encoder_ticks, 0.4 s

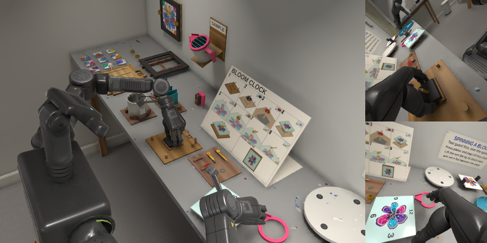R joints 109 72 -89 132 68 -71 88, 448 -224 133, 10 35 -93, 96 -27 0, 96, tips 15 -12 123, 21 106 124, 4 106 125, -13 107 122, -28 104 102. L joints 103 58 -103 86 130 -68 -73, 497 263 30, 1 -2 -100, 1 100 -2, 52, tips 16 -13 124, 24 -80 126, 6 -80 125, -10 -43 56, -22 -42 51. Torso joints 218. Base. Camera -8 -670 979, 40 67 -63, 86 -51 0
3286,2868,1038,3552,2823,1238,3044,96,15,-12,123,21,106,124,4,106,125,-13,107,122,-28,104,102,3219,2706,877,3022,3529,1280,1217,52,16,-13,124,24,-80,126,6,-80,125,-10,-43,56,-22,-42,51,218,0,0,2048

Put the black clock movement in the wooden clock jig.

3286,2868,1038,3552,2823,1238,3044,96,15,-12,123,21,106,124,4,106,125,-13,107,122,-28,104,102,3215,2706,878,3021,3528,1282,1213,37,17,-25,123,23,-74,125,6,-74,124,-11,-43,56,-22,-42,51,218,0,0,2048
